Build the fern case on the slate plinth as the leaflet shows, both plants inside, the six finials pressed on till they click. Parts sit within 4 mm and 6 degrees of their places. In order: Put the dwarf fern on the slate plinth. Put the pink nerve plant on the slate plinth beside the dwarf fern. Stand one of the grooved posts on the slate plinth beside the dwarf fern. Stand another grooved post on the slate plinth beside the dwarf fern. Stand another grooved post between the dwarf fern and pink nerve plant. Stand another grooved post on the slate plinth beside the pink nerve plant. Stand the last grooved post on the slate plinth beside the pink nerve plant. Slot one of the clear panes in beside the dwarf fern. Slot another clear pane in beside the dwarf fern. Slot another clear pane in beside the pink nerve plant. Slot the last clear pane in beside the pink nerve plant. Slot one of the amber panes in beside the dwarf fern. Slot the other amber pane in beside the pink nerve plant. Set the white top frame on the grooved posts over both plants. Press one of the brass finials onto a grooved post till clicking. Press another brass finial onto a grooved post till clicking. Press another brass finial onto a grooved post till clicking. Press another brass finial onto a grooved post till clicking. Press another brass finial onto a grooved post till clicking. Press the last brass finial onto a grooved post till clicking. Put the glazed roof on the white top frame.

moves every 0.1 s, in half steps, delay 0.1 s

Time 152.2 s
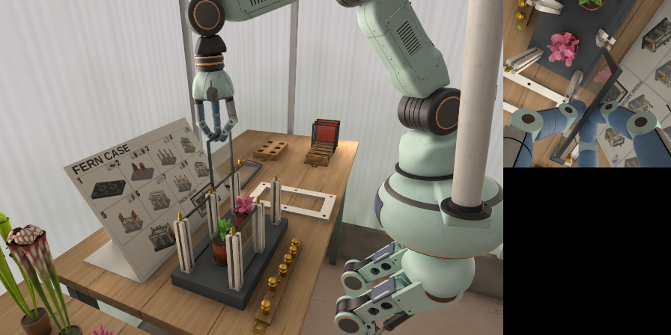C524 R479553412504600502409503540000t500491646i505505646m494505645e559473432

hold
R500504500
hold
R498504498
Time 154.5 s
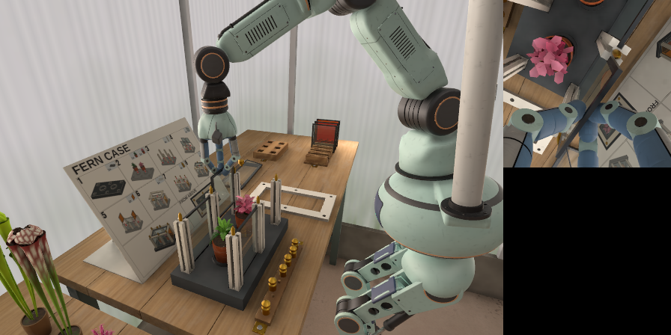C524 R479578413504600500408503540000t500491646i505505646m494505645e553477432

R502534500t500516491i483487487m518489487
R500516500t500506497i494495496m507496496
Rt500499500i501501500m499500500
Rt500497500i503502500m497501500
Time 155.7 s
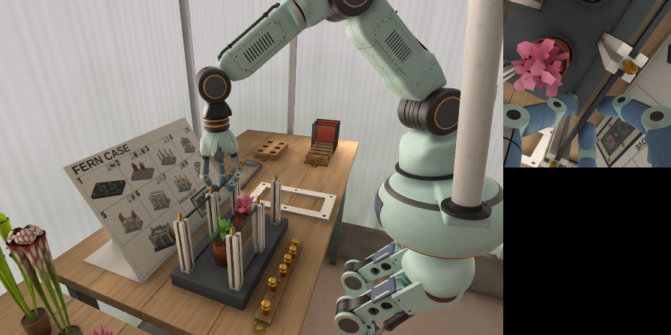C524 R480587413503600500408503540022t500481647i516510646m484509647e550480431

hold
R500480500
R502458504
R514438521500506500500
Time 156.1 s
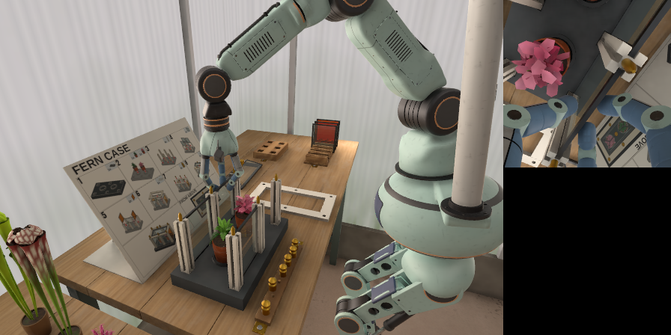C524 R479585413503600500408503540022t500481646i516510647m484509647e551479431

R528432543500514500500
R546456566500520500500
R559486583500526500500
R562500590500528500500
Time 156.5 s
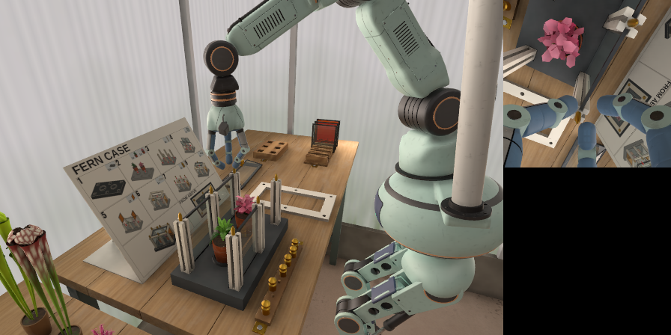C524 R485573422503600499412503548022t500481646i516510647m484509647e560471436

R564502592502528500500
R564502590502528498500
R562502590502528498500
R564502592502530500500
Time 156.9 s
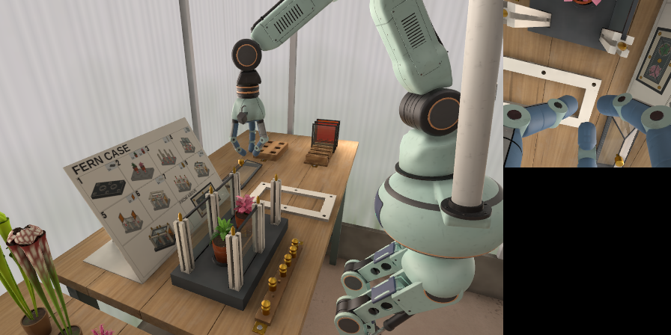C524 R501573444502600499426502568022t500481646i516510647m484509647e574463445

R564502592502530500500
R564502592502528500500
R564502594502528498500
R564502592502528498500
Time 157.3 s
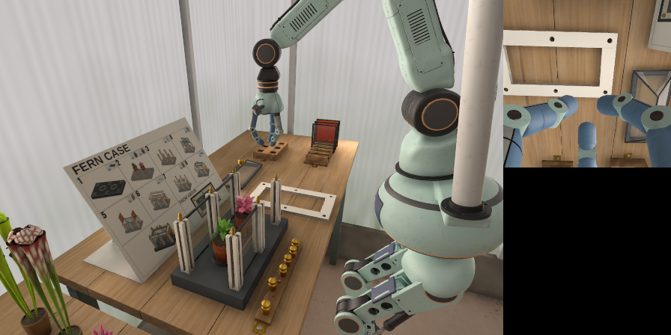C524 R513574462501600499441501581022t500481646i516510647m484509647e581460449

R564502592502528498500
R562502590502528500500
R560502590502528500500
R562502592502528498500
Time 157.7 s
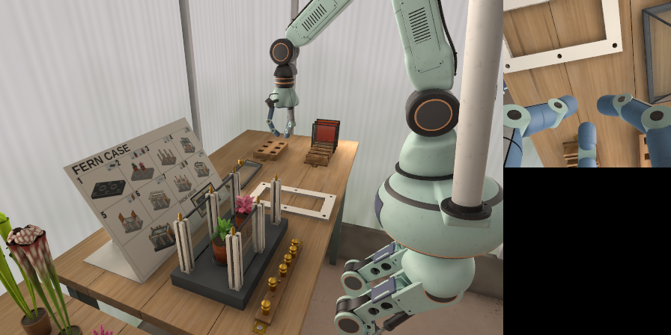C524 R526574482501600499460501592022t500481646i516510647m484509647e587458452

R562502592502528498500
R562502592502528500500
R562502592502528500500
R562502592500528498500
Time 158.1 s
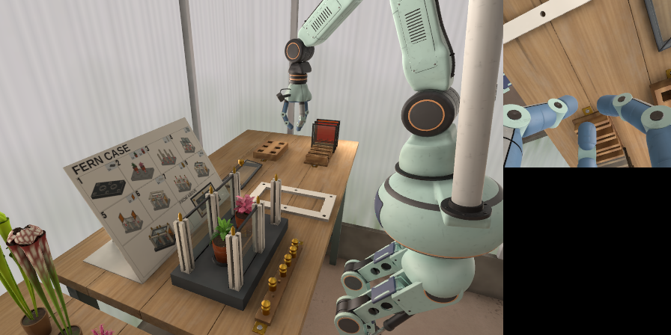C524 R542575505500600499484501599022t500481646i516510647m484509647e590459457

R562502590500528498500
R564502594502528500500
R564502592502528500500
R562502590502528498500
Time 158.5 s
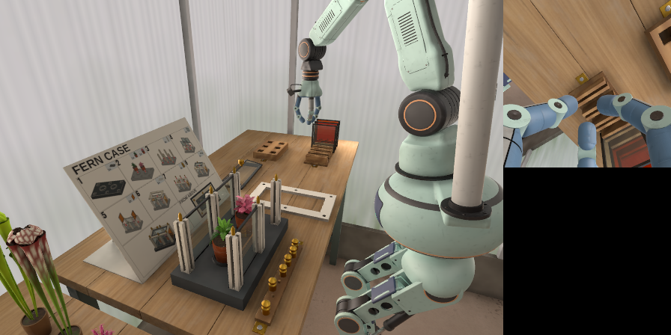C524 R554575523500600498502502600022t500481646i516510647m484509647e590460464

R564502592502528498500
R562502592502528498500
R560506590502528500500
R557518585502526500500
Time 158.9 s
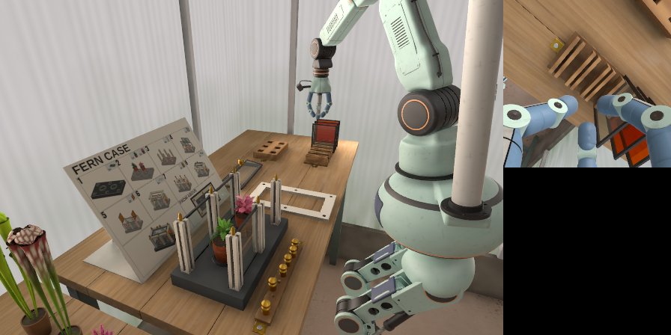C524 R567575543500600499524501597022t500481646i516510647m484509647e591464475

R554532577500524500500
R534542547500516498500
R514542519
R502526504
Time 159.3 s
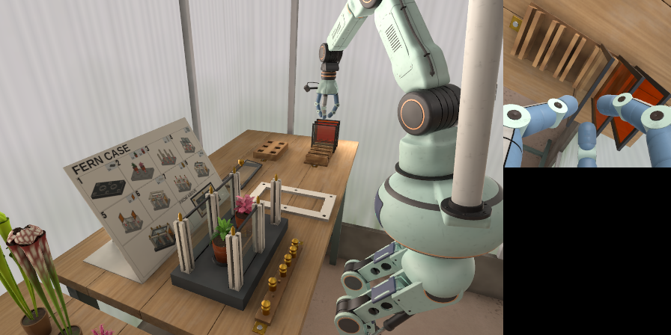C524 R578583559500600498540502591022t500481646i516510647m484509647e592472490

R498508500502500500500
hold
hold
R500514498
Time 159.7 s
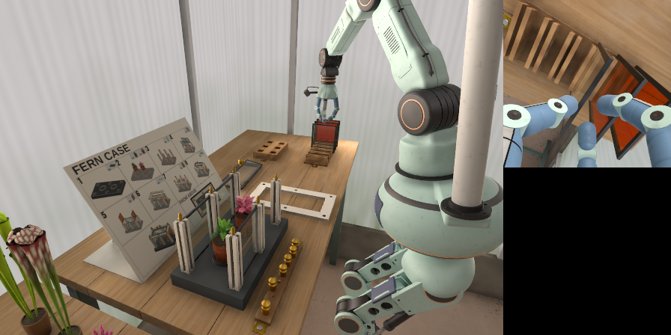C524 R578585559500600499540501591022t500481646i516510647m484509647e592472490

R500528498
R500534498
R500532498
R500520498
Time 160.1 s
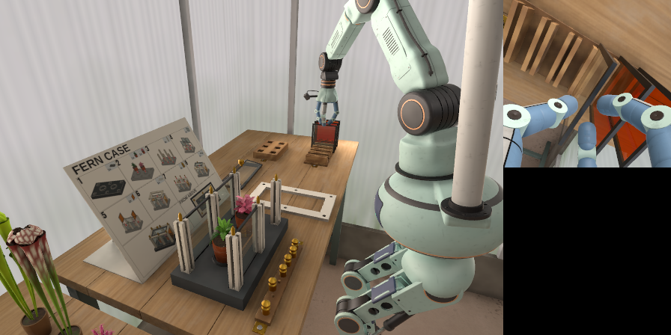C524 R578590559500600499540501591022t500481646i516510647m484509647e591474492

R500508500
hold
Rt500505500i496497500m505497500
hold
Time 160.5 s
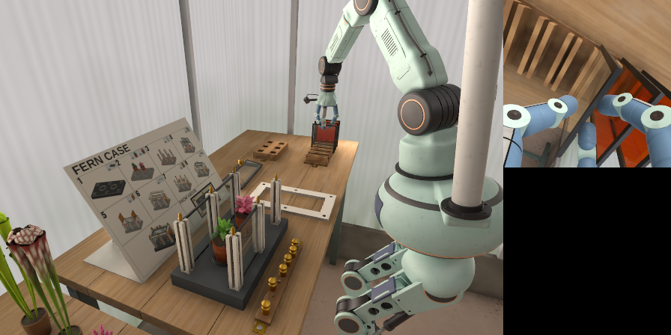C524 R578592559500600499540501591022t500481646i516510647m484509647e591475493

Rt500505500i495497500
Rt500505500i495497500m505497500
Rt500505500i495497500m505497500
Rt500505500i495497500m505497500
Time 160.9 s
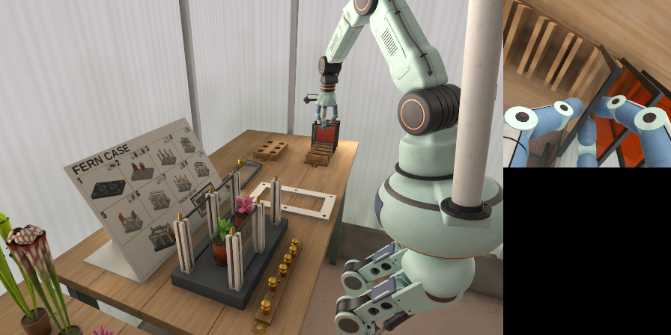C524 R578592559500600499540501591010t500487647i512507647m489507647e591475493

Rt500499499i494497499m501499499
Rt500499499i494496499
Rt500510495i490493493m511493493
Rt500519491i482489486m520488486
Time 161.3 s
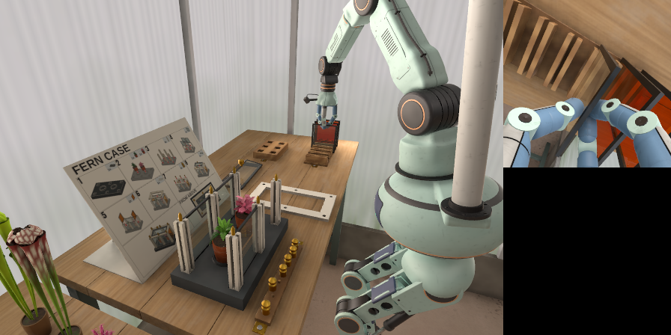C524 R578592559500600499540501591005t500487647i507505647m491505647e591475493

R500498500t500524487i476485479m527484480
R500488500m525485481
R500474500
R500462500m524485480
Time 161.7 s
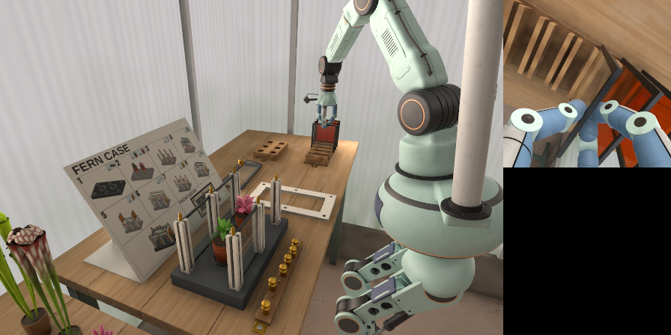C524 R578591559500600499540501591000t500490646i505505646m494505646e591474492

R500454500
R500460500
R500470500
R500484500
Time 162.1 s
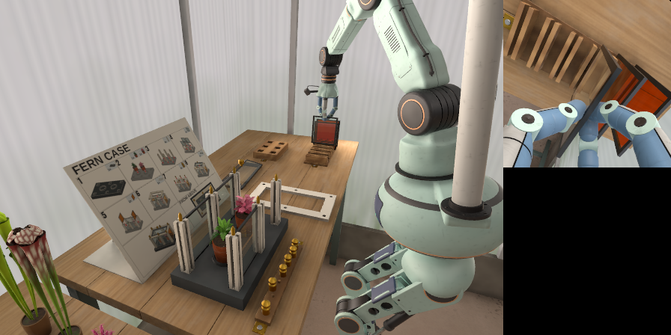C524 R578583559500600499540501592000t500491646i505505646m495505646e592471488

hold
hold
hold
R498482498
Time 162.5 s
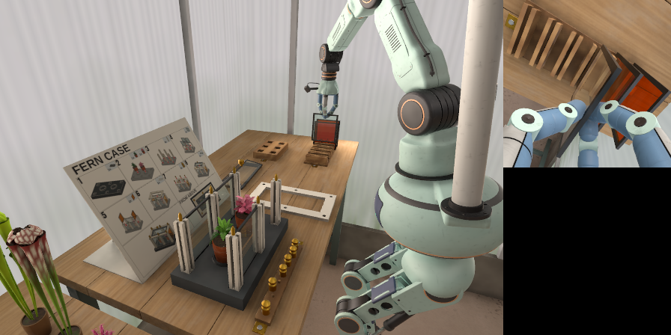C524 R578581559500600499540501591000t500491646i505505646m495505646e593471488

R495462492500498500500
R485450467500490500500
R471452437500482500500
R461462418500478500500
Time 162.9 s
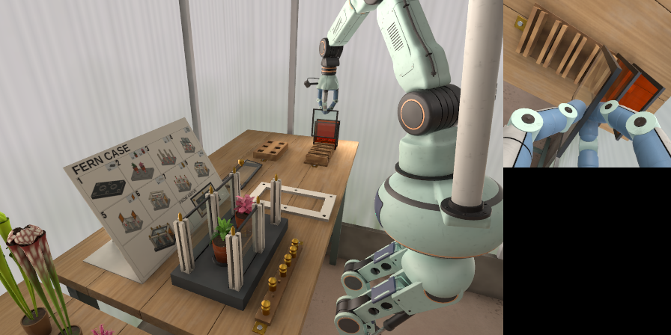C524 R577574556500600499537501593000t500491646i505505646m495505646e593467483

R458474408500474498500
R456480404500472498500
R454482406500472500500
R454482406500474500500
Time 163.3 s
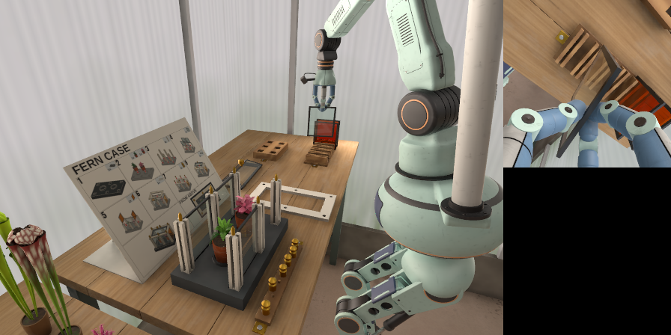C524 R568567536501600501519499598000t500491646i505505646m495505646e594460466

R454482404498474500500
R456484406498474500500
R454482406498472500500
R456482408498472500500
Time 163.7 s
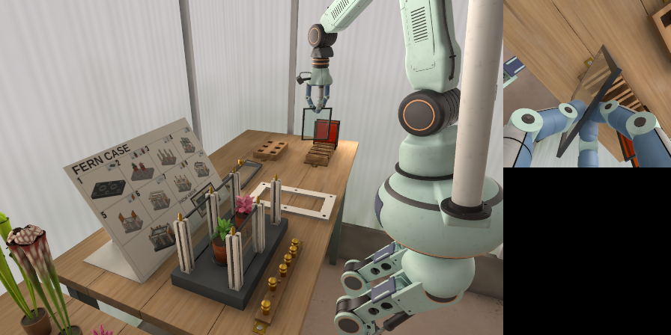C524 R558564515501600502499498600000t500491646i505505646m495505646e598456451

R454482404498472498500
R456482406498474498500
R454482406498474500500
R454482406498474500500
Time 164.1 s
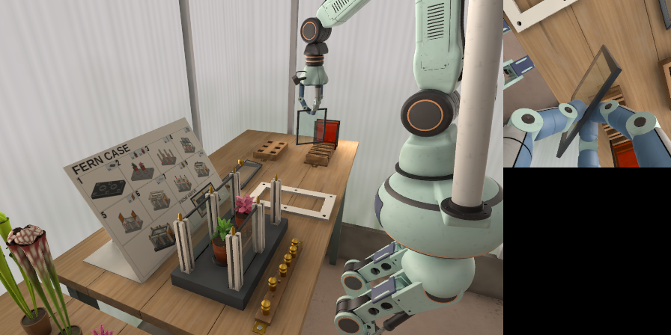C524 R549560494502600502478498598000t500491646i505505646m495505646e604454443

R454482406498474500500
R454482406498472500500
R452482404498472500500
R452482404498474500500
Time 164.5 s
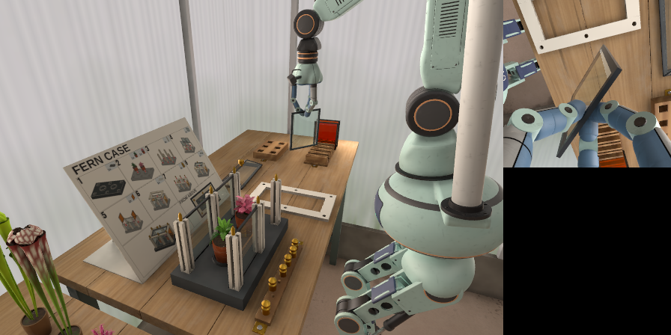C524 R540556474502600503459498591000t500491646i505505646m495505646e609453441

R452482404496474500500
R454482406496472500500
R454484406498474498500
R452482404498474498500
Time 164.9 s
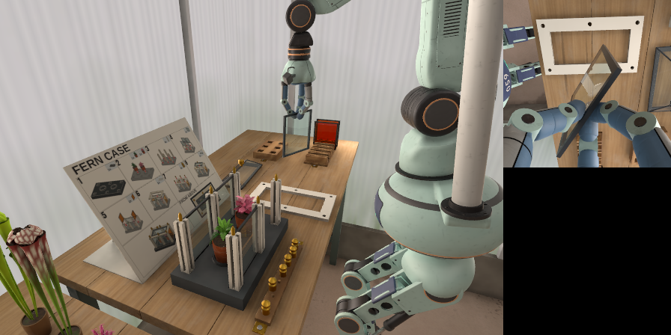C524 R530551450503600503439499579000t500491646i505505646m495505646e606453444

R450482403498472500500
R452482404498472500500
R454484404498474498500
R454484402498474498500
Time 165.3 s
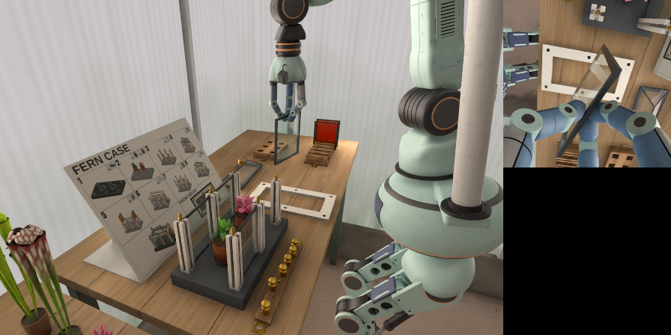C524 R521548432503600504426500567000t500491646i505505646m495505646e599454443

R452482404496474498500
R454482406496474500500
R456488410498474500500
R468514431498480500500
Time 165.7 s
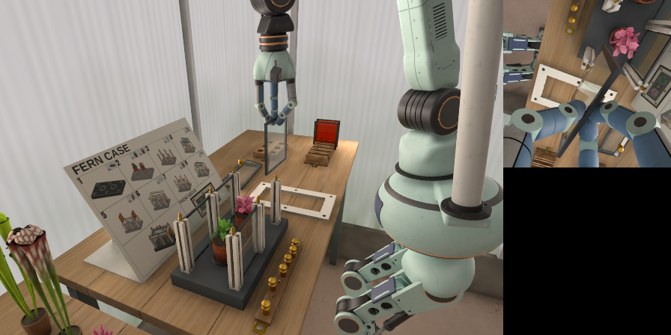C524 R512544411504600504414502551000t500491646i505505646m495505646e587457438

R478542454498486500500
R490548479
R496538496
R500522500
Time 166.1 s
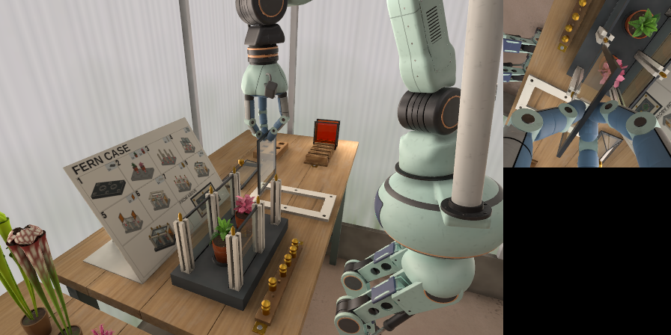C524 R507550400504600504409502541000t500491646i505505646m495505646e579461433

R502506500500500500500
R500500500
hold
hold
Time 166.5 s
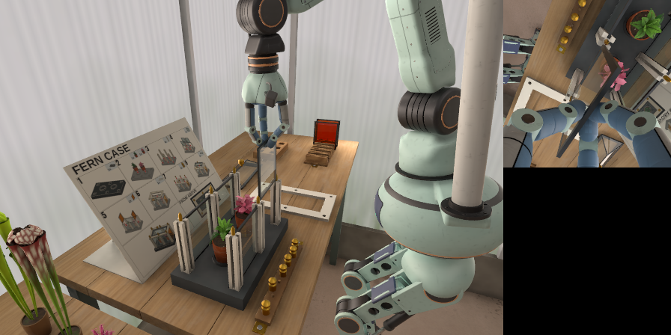C524 R507553400504600504409502541000t500491646i505505646m495505646e578461432

R500498500
R498496502
R498496502498500498500
R500498500
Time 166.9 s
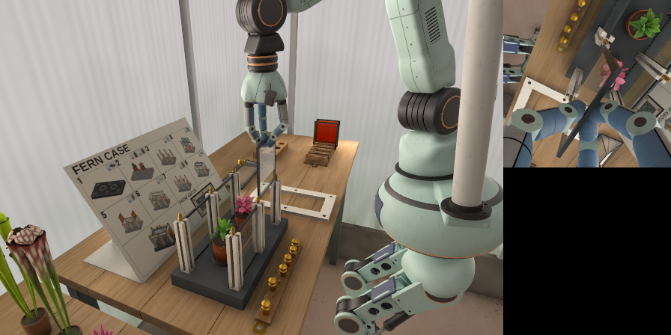C524 R506553400504600503409502541000t500491646i505505646m495505646e578461433

R500500500500500500500
hold
hold
R502500502
R502502502
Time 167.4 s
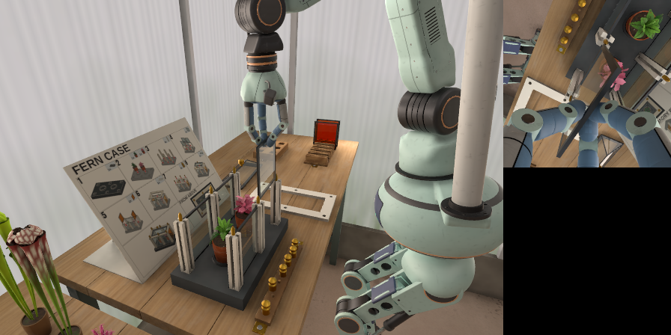C524 R506553400505600503409503541000t500491646i505505646m495505646e578461433

R502502502
R500504502
R500504500
R500504500
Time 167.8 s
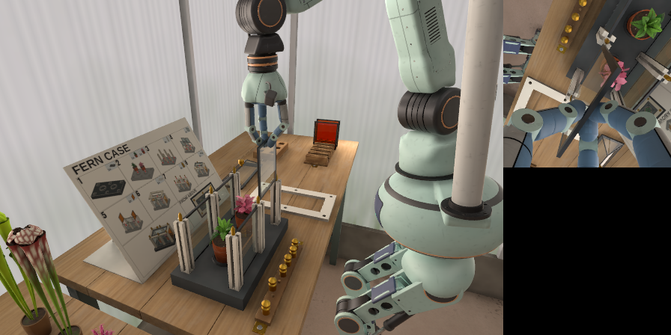C524 R507553400505600503409503541000t500491646i505505646m495505646e578461433

R500504498
R498504496
hold
R500504500
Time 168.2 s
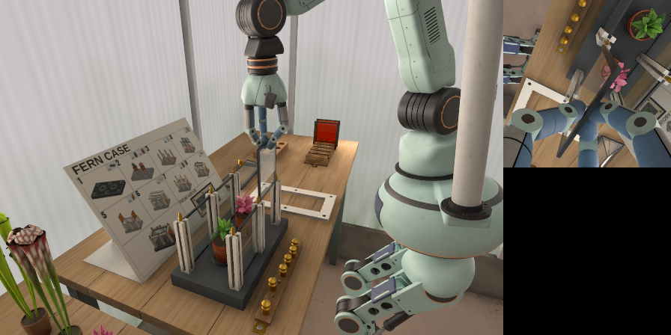C524 R506554400505600503409503541000t500491646i505505646m495505646e577461432

R500506502
R500508502
hold
hold
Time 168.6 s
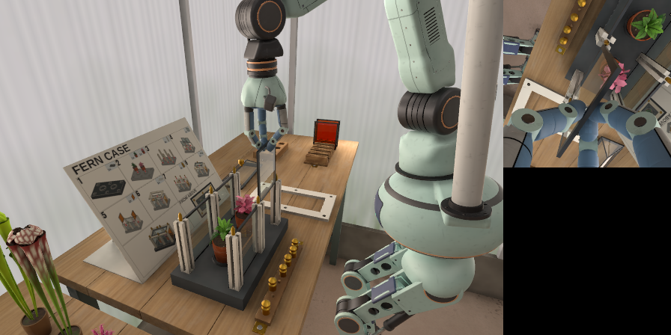C524 R506555400505600503409503541000t500491646i505505646m495505646e577461432

hold
R502514502498500502500
R504530504496500502500
R504544504496500502500
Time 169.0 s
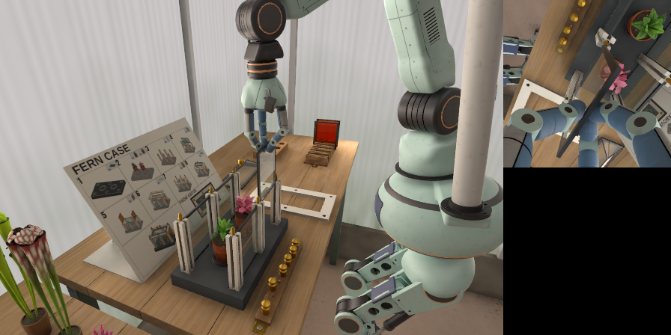C524 R506557400504600502409503541000t500491646i505505646m495505646e577461432

R504556504498500502500
R502568502
R500578500
R500578500
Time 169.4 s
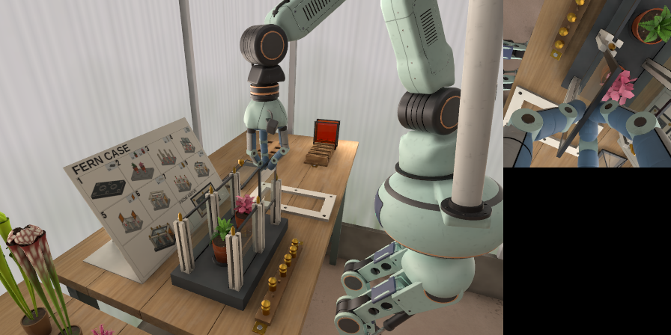C524 R507569401503600501409503541000t500491646i505505646m495505646e574463432

R502574500
R500554500
R500532500t500516491i482488486m519488486
R500516500t500506497i493496496m507496496
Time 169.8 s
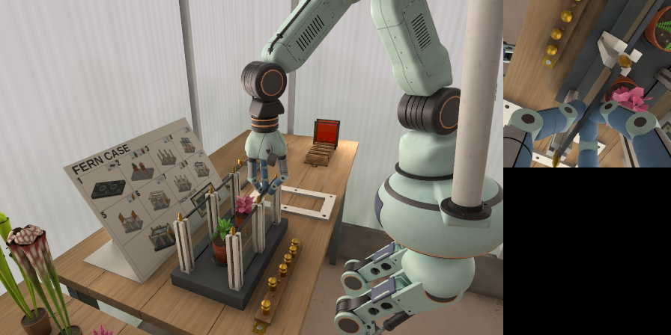C524 R507584401503600501409503541000t500491646i505505646m495505646e567467429

Rt500499500i501500500m499500500
Rt500497500i503501500m497501500
Rt500495500i504502500m496502500
Rt500491499i509504500m492504500
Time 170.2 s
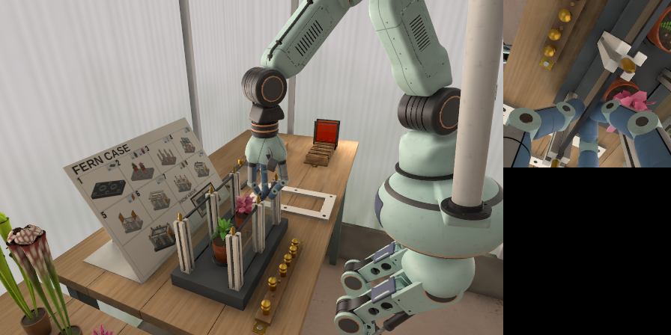C524 R507586401503600501409503541005t500487647i507506646m492506646e566468429

Rm492503500
Rt500497500
Ri503501500
Rm498501501
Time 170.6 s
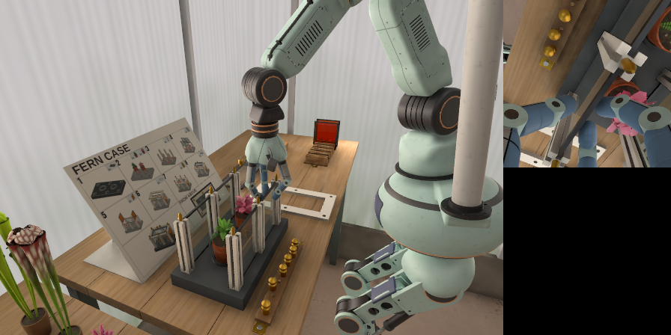C524 R507586401503600501409503541021t500480646i515509647m485509646e566468429

Ri501500500
hold
hold
R500480500
R502458504
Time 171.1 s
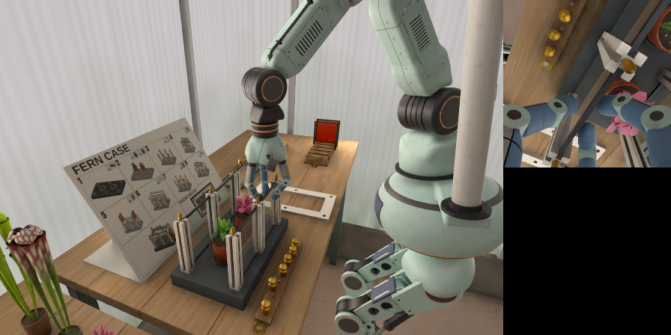C524 R507586401503600501409503541022t500481647i516510647m483510647e566468429

R510440521500506500500
R520434544500512500500
R532456569500518500500
R542486590500524500500
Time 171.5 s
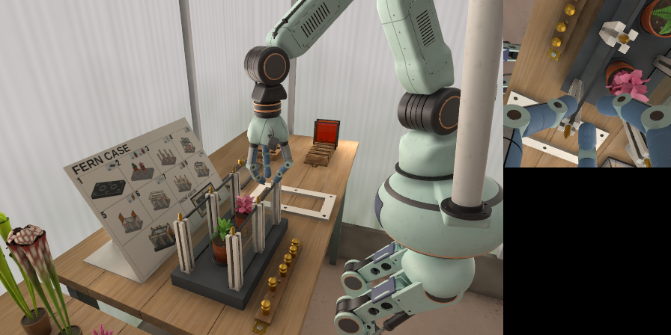C524 R509575406503600500411502545022t500481647i516510647m483510647e574463433

R546500596500526500500
R546502598502528500500
R546502598502526500500
R547502600502526500500
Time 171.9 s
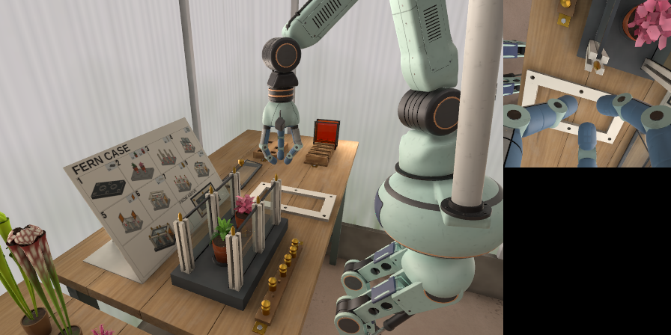C524 R520573429502600499423502564022t500481647i516510647m483510647e588457442

R546502598502526500500
R545504600502528498500
R546502598502526498500
R546502598502526500500
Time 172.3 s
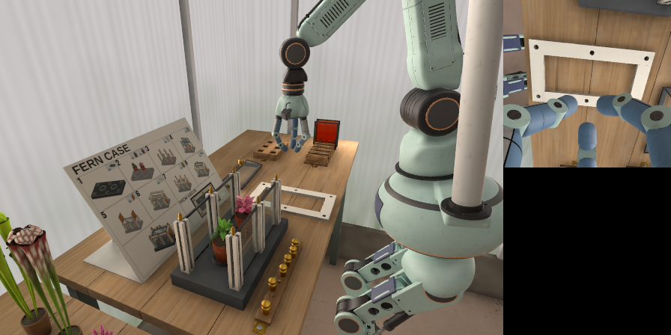C524 R528573448502600499435502576022t500481647i516510647m483510647e594456445

R548502598504526500500
R545502600502526500500
R545504600502526498500
R544502598502526498500
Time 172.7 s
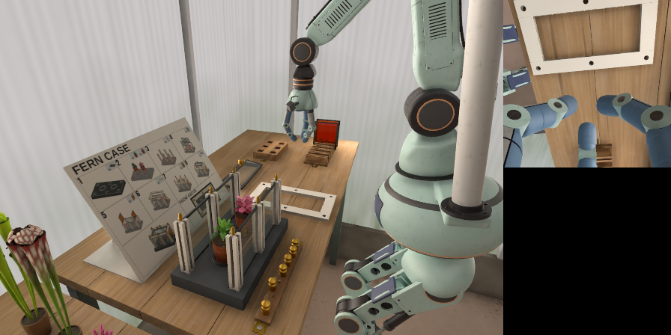C524 R538574470501600499452502588022t500481647i516510647m483510647e599455445

R545502602502528500500
R545504600502526500500
R547504602502526498500
R546502598502526498500
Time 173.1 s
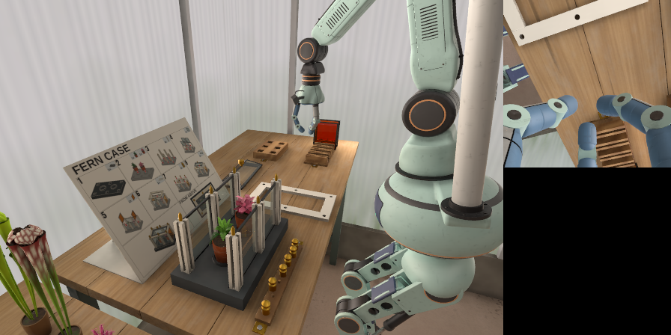C524 R548574492500600498471502596022t500481647i516510647m483510647e597455448

R547502600502528498500
R545502600502528500500
R545502602502526500500
R545502600502526498500
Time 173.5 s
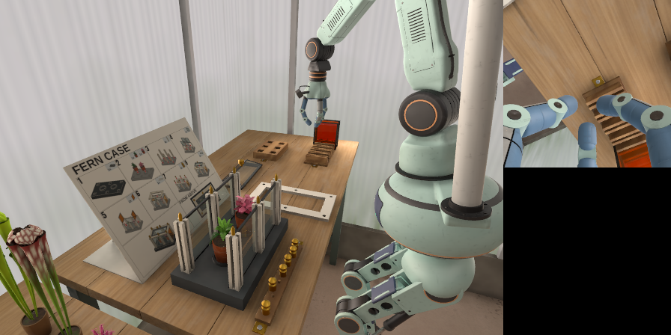C524 R558575513500600498491502600022t500481647i516510647m483510647e594457457

R545504600502526498500
R545504602502526500500
R545502600502526500500
R546502598502526498500
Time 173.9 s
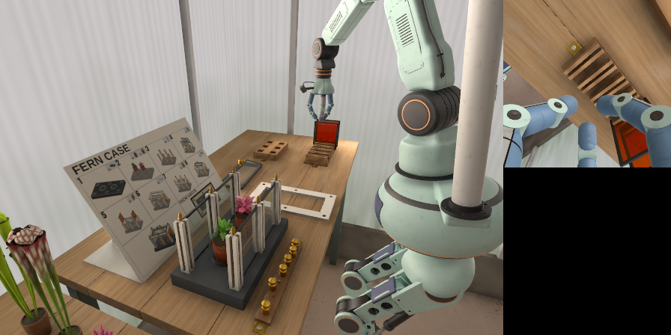C524 R567575535500600499511502599022t500481647i516510647m483510647e592462470

R546504598502526498500
R545506600502528500500
R542518592500526500500
R537534580500522500500
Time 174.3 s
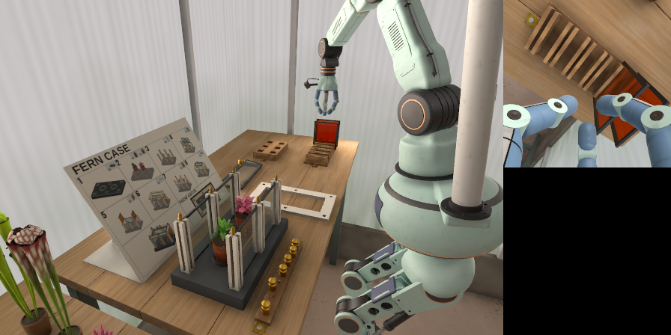C524 R577576557500600499530501595022t500481647i516510647m483510647e593469484

R522542548502512500500
R508540519
R502524504
hold
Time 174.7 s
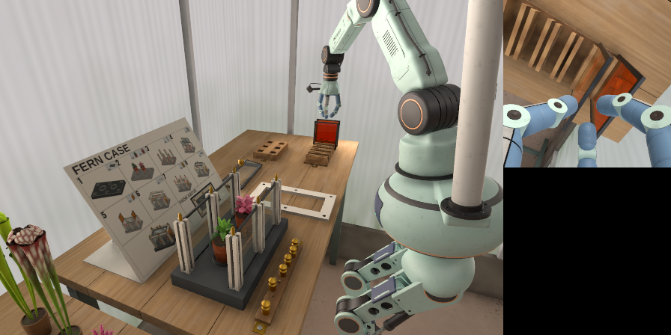C524 R582584569499600499541502591022t500481647i516510647m483510647e594476496

hold
hold
R498514498502502498500
R500528498
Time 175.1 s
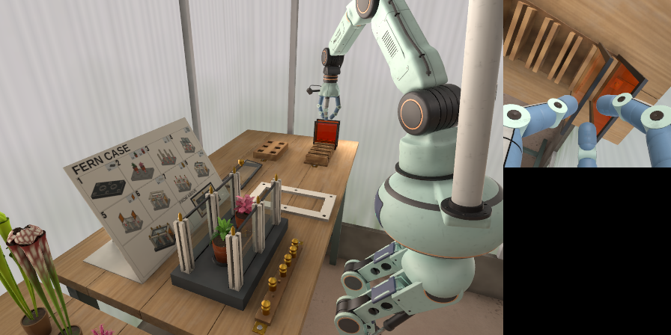C524 R582585569500600499541501591022t500481647i516510647m483510647e594476496

R500534498
R500532500
R500520500
hold
